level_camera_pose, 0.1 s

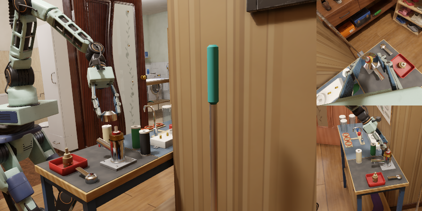R -193 164 884, 25 79 -56, -91 0 -41, 57. Camera 365, -1 17 99, 100 5 0
R452541471525579444409500459057

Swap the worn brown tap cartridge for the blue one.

R457543467527578444410500457046
